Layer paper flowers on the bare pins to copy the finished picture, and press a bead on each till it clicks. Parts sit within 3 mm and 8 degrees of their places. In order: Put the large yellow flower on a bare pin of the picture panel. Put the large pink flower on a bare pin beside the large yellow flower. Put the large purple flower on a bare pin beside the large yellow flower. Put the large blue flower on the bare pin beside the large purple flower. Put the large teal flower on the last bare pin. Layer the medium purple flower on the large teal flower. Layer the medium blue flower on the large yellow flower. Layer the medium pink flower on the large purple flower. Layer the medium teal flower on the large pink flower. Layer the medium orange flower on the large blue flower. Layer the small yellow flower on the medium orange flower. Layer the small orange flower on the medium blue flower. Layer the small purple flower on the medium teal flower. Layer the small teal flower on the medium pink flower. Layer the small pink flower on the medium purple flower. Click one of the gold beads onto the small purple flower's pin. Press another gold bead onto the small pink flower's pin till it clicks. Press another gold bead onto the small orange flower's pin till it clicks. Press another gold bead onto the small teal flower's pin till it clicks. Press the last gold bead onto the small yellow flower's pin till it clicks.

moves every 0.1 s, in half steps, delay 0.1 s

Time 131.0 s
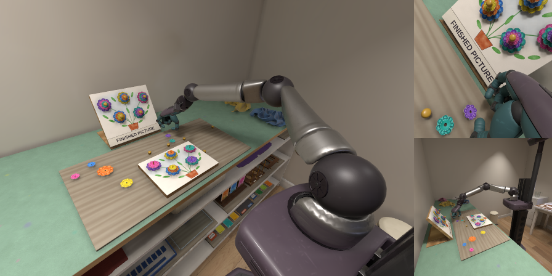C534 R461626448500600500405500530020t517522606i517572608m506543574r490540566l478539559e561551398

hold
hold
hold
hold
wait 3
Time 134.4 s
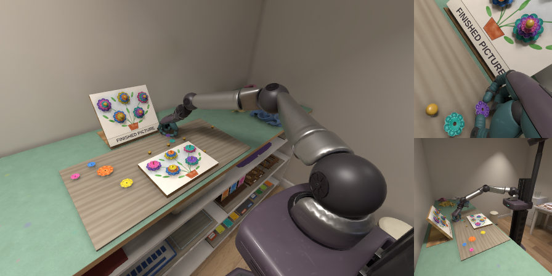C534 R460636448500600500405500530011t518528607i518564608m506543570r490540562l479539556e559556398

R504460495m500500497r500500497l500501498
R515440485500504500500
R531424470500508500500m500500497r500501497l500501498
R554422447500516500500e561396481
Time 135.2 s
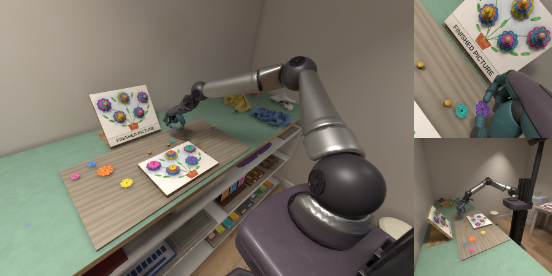C534 R472618437500600501409499542011t518528607i518564608m506544564r490541557l478541552e572531393

R588500412498528499500m500501499r500502499
R573502427498524499500
R554504445498518499500
R531508468
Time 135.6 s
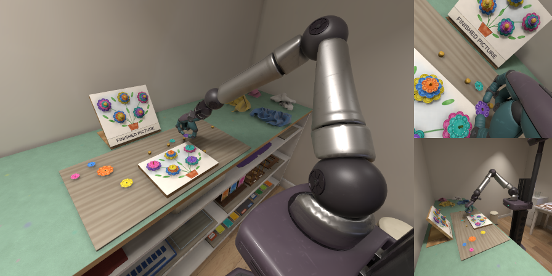C534 R488618421500600501418499558012t518528607i518564608m506545563r490543556l478542551e567504375

R515512485
R506512496
R503508499
R501504498
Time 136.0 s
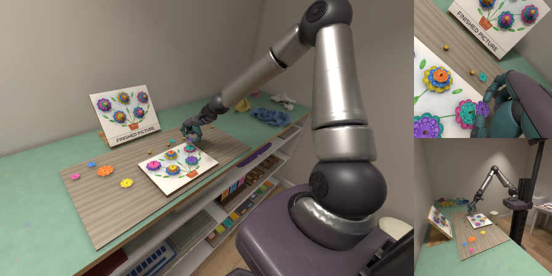C534 R491619418500600500420500560012t518528607i518564608m506545563r490543556l478542551e564501373

hold
hold
hold
R499506497500490500500
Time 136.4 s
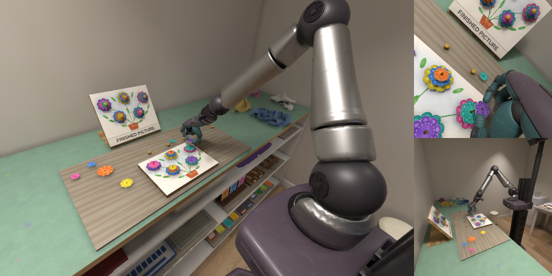C534 R491620418500600500420500560012t518528607i518564608m506545563r490543556l478542551e563501373

R497512497500480500500
R499516497500472500500
R500512500499472502500
R500510500499480502500
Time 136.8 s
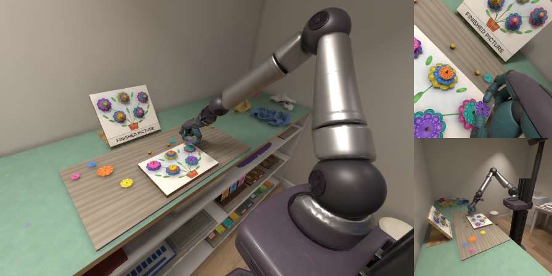C534 R490622418501600500414501551012t518528607i518564608m506545563r490543556l478542551e575511381

R501510498t498504498
R499510497
R501510498
R501510498
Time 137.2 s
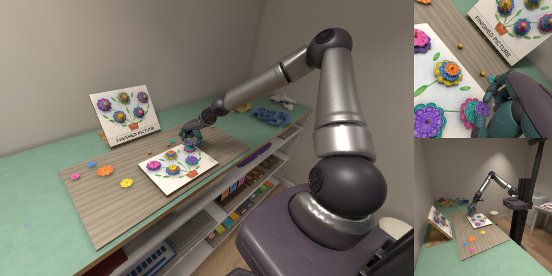C534 R490624418500600499411500545012t516528607i518564608m506545563r490543556l478542551e579515384

R501512498e489504504
R501512498e489504504
R501512498e489504504
R501508498502500501500e492504503
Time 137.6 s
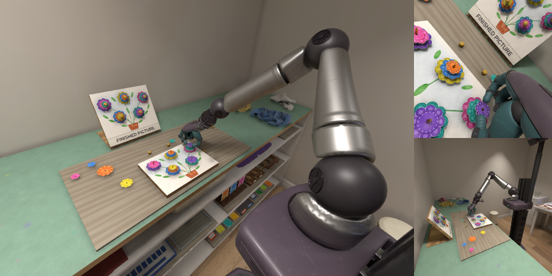C534 R490626418500600499411500545012t516528607i518564608m506545563r490543556l478542551e578516384

R501506498e493502501
Re496502500
hold
hold
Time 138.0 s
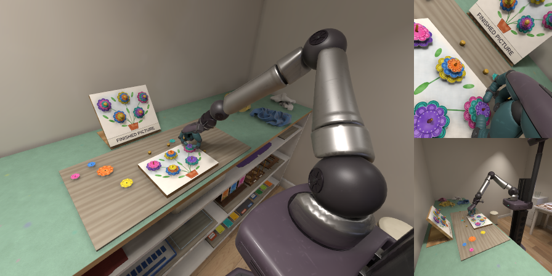C534 R490628418500600500411500545012t516528607i518564608m506545563r490543556l478542551e576516385

hold
R501496498t500502499i500497499
R501492498t501500500i500499500
R503478499t500498500i500502500
R499468502t499495500i499505500
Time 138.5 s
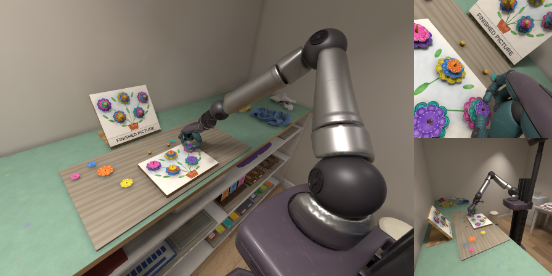C534 R490627418500600500411500545012t517528607i517564608m506545563r490543556l478542551e577516384

R489464510t499493500i499508500m500499503r500499502l500499501
R473472523500498500500t500496499m500499507r500496503l501497503
R449484543500494500500i500503499m500498507r500499505l501498505
R430492561500492500500m500499507r500499504l500499503
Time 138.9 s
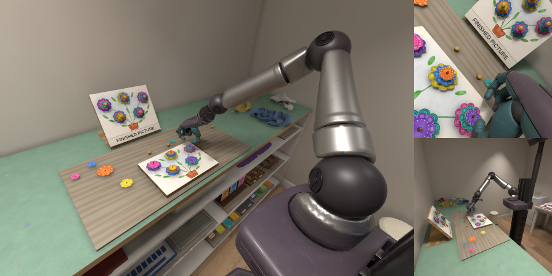C534 R486621421500600500410500544021t516521606i517572608m506543569r490540559l479539554e580519386

R416496573500492500500m500500505r500501505l500500502
R415498574500494500500r500499505l500500502
R431504559500494500500e453576534
R449510543m500500501r500500502e461562524
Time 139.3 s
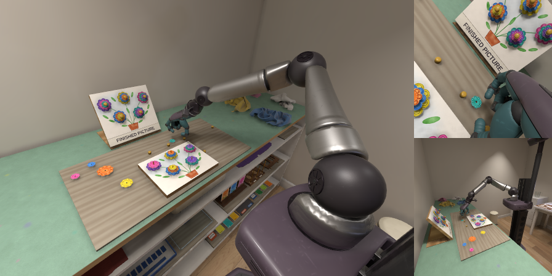C534 R471621434500600499408501540021t516522606i517572607m506543574r490540565l478539557e572534394

R473520523r500500501l500500502
R489524510
R497522501
R500514500l501500501
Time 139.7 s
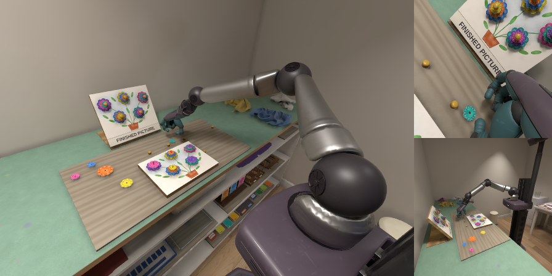C534 R468625437500600499408501539021t516522606i517572607m506543574r490540566l478539559e569539396

hold
hold
hold
R503510499
R501522498
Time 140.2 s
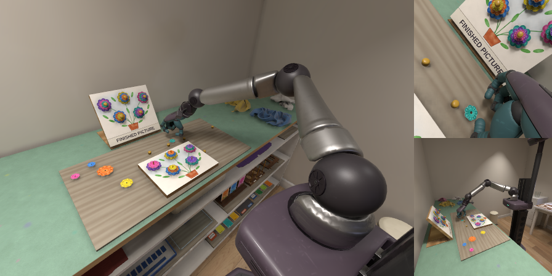C534 R467626437500600500408500539021t516522606i517572607m506543574r490540566l479539559e569540396

R501532498
R501532498
R503532499
R503530497
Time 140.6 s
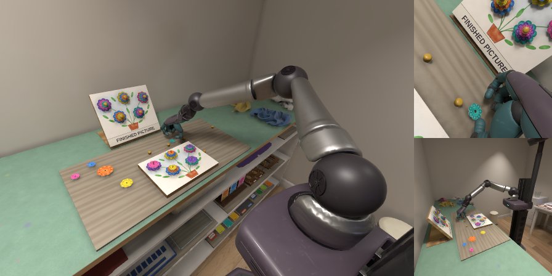C534 R467631437500600500408500539021t516522606i517572607m506543574r490540566l479539559e568542396

R501524498
R501516498
hold
hold
